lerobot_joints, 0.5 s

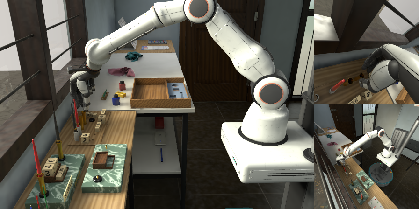R joints 16 37 82 154 -40 -110, 763 -261 102, 1 0 -100, 64 -77 1, 31, tips 22 40 177, 34 92 178, 9 92 178, -15 57 94, -30 56 84. Torso joints 478. Base. Camera 458 903 592, -2 -92 -39, -100 2 -1
{"j1.pos": 16.1, "j2.pos": 37.0, "j3.pos": 82.0, "j4.pos": 153.6, "j5.pos": -39.6, "j6.pos": -109.9, "grip.pos": 23, "thumb_x.pos": 21.8, "thumb_y.pos": 40.4, "thumb_z.pos": 177.1, "index_x.pos": 33.7, "index_y.pos": 92.4, "index_z.pos": 178.0, "middle_x.pos": 8.7, "middle_y.pos": 92.5, "middle_z.pos": 178.2, "ring_x.pos": -14.6, "ring_y.pos": 57.1, "ring_z.pos": 93.9, "little_x.pos": -30.4, "little_y.pos": 55.8, "little_z.pos": 84.3, "t1.pos": 478.3, "forward.pos": 0.0, "left.pos": 0.0, "turn_left.pos": 0.0}

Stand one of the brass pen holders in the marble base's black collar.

{"j1.pos": 15.9, "j2.pos": 38.3, "j3.pos": 82.7, "j4.pos": 151.3, "j5.pos": -38.1, "j6.pos": -108.1, "grip.pos": 22, "thumb_x.pos": 21.8, "thumb_y.pos": 41.3, "thumb_z.pos": 176.6, "index_x.pos": 33.6, "index_y.pos": 92.2, "index_z.pos": 178.2, "middle_x.pos": 8.7, "middle_y.pos": 92.0, "middle_z.pos": 177.7, "ring_x.pos": -13.9, "ring_y.pos": 57.4, "ring_z.pos": 93.6, "little_x.pos": -29.8, "little_y.pos": 55.3, "little_z.pos": 83.5, "t1.pos": 478.2, "forward.pos": 0.0, "left.pos": 0.0, "turn_left.pos": 0.0}
